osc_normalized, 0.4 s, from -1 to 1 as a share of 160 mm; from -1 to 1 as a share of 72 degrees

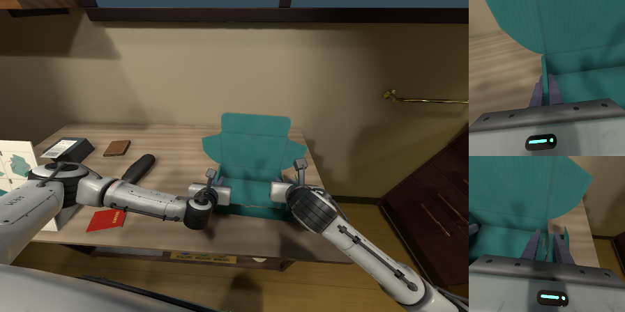R 506 -86 90, 75 6 -66, 8 -100 0, 35. L 508 156 32, 82 7 -57, 8 -100 0, 9. Base. Head 12 45. Camera 147 17 547, 69 15 -71, 21 -98 0

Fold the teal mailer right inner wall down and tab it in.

[-0.220, -0.405, 0.188, -0.018, 0.208, 0.001, 0.34, 0.000, -0.002, -0.001, 0.000, 0.000, 0.000, 0.86, 0.000, 0.000, 0.000, 0.000, 0.000]
